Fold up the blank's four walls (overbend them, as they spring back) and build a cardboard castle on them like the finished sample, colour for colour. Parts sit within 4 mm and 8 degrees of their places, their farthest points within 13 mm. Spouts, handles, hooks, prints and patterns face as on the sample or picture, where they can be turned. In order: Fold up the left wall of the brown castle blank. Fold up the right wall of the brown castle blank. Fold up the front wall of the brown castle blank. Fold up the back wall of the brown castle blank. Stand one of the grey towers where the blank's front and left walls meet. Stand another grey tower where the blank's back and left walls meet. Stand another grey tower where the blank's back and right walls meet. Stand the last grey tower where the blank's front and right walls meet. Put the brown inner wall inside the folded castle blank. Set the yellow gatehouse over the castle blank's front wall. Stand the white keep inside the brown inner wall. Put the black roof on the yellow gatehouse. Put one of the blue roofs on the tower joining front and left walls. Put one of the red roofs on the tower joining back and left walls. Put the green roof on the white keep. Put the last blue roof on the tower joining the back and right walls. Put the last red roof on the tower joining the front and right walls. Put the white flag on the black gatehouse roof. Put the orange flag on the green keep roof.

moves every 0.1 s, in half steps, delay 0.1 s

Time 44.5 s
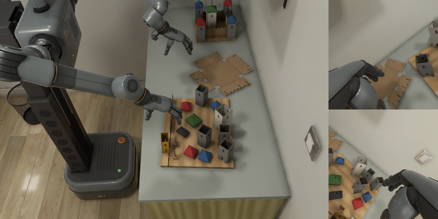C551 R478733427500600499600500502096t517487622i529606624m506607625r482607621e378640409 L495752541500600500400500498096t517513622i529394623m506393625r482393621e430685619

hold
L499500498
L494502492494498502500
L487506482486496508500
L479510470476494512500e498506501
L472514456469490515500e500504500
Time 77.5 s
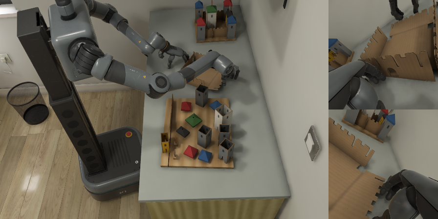C551 R558801537500600499554501584046t517516623i526578624m506578624r485579621e472736472 L494808580501600500403501477086t516505624i528406626m506401625r483401621e399749631

R461468527 Li501489497
R458478527 Li501488497
R455492527 Li501488497
R455510529 Li501488497
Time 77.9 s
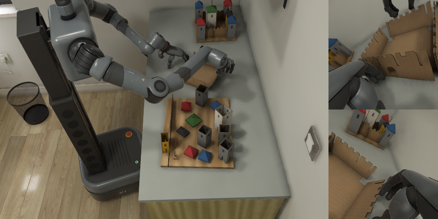C551 R551794542501600499554500584045t517516623i526577625m506578624r485579621e471736465 L493808580500600500403500477087t516505624i528404625m506400624r483401621e399749631

R456526528 Li501488497
R456526528i500502500 Lm500501500
R453528528 Li500496499
R457530525
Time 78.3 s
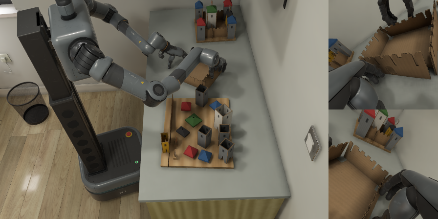C551 R541799548500600499554501584046t517516623i526578625m506578624r485579621e468741464 L494808580500600500403500477090t516505624i529396623m506401624r483401621e399749631

R466532521 Li500499500
R477532516 Li500499500
R485528510 Li500501500m500500501
R492520506 Li500502500
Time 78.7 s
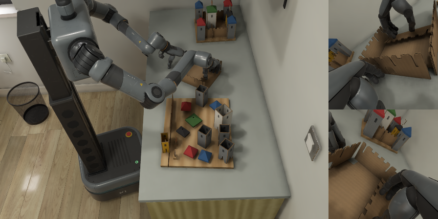C551 R535805552500600499554501584046t517516623i526579625m506578624r485579621e466744465 L494808580500600500403500477090t516505624i529396624m506401624r483401621e399749631

R496514501i500500501 Li500502500
Li500502500
Li500503501
hold
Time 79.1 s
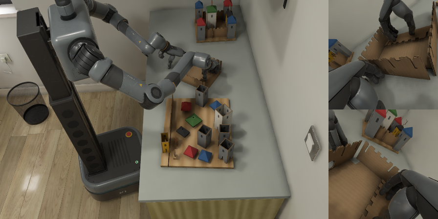C551 R535806552500600500554500584046t517516623i526578625m506578624r485579621e465745465 L494807579501600500403501477089t516505624i529400624m506401625r483401621e400749631

Ri500500499
hold
hold
Ri500499500
hold
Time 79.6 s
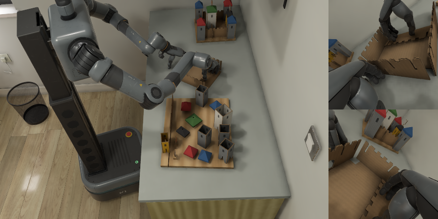C551 R535806552500600500554500584046t517516623i526579624m506578624r485579621e465745465 L494807579501600500403501478088t516505624i528401625m506401625r483401621e400749631

R499506498 Lm500500499
R505492497
R515476490
R529464482
R536464478
R542472473 L497500502m500500501
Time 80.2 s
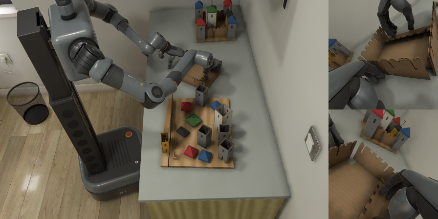C551 R538802550500600499553501585045t517516623i526578624m506578624r485579621e466743464 L494808579500600500403500478088t516505624i528401625m506401624r483401621e399749631

R545480471i500499501 L492498506
R543486475i500500501 L484488511
R535486480 L476474514e484482523
R522490487i500500499 L478458513
